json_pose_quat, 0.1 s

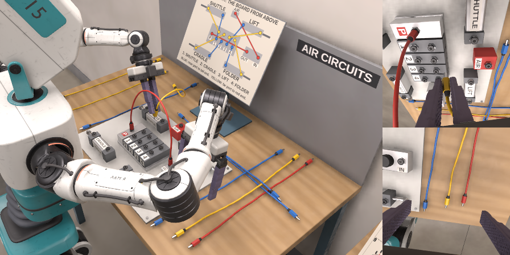R 383 -326 179, -21 -1 -98, 6 -100 0, 128. L 484 68 148, -11 -50 -86, 98 8 -18, 14. Base. Camera -70 -924 1000, 45 62 -64, 81 -59 0
{"right": {"position": [0.383, -0.326, 0.179], "rotation": [0.003, 0.994, 0.028, -0.103], "gripper": 0.128}, "left": {"position": [0.484, 0.068, 0.148], "rotation": [0.126, 0.636, 0.725, -0.233], "gripper": 0.014}, "base": [0.000, 0.000, 0.000]}

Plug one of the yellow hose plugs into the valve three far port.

{"left": {"position": [0.468, 0.050, 0.146], "rotation": [0.180, 0.673, 0.674, -0.244], "gripper": 0.000}}
